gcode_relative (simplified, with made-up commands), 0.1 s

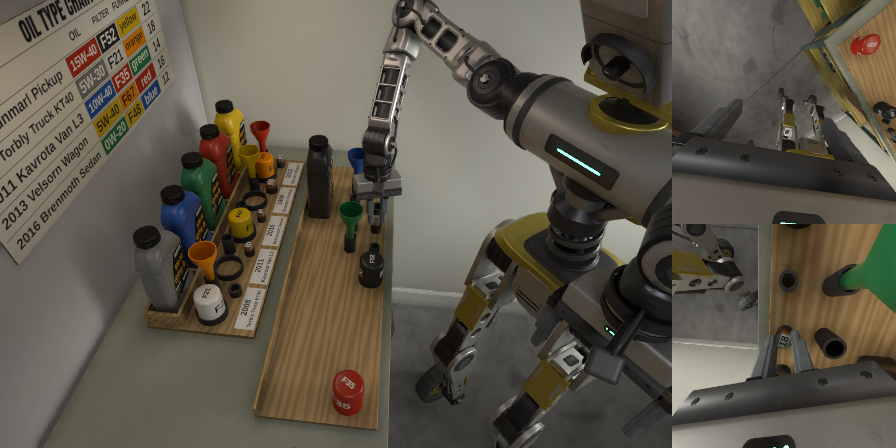R 191 -372 51, 5 17 -98, 94 -34 -1, 21. L 333 216 354, 0 0 -100, 0 -100 0, 110. Base. Camera 690 278 812, -36 -62 -69, -86 50 0

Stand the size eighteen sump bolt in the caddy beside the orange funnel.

T1 G91 G1 X0.0 Y0.0 Z0.0 A-0.1 B-0.3 C2.1 S0.0
